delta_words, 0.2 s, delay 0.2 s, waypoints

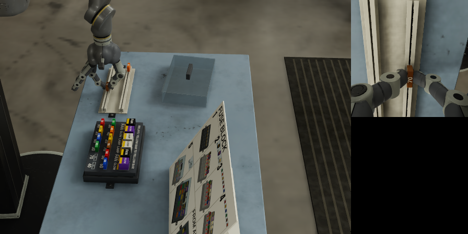R -246 1133 1547, 0 100 0, -100 0 5, 2, tips 0 -13 175, 30 111 168, 0 12 177, -30 107 171. Camera 2027, 0 64 77, 100 0 0

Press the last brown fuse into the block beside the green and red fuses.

R up 5 tipaway 0 close 2t500520489i500488506m500467481r500501499
